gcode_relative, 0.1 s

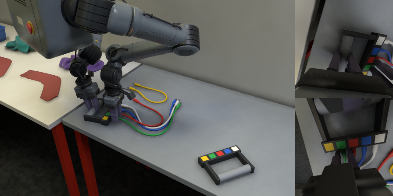R 152 -103 821, 0 0 -100, 86 52 0, 25. L 114 19 819, 11 -17 -98, 51 -84 20, 27. Base. Camera -376 -987 1589, 52 65 -55, 77 -64 -4

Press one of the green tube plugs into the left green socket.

T1 G91 G1 X0.7 Y-0.1 Z2.1
T2 G91 G1 X0.0 Y0.0 Z0.0 A0.0 B0.0 C0.0 S0.0
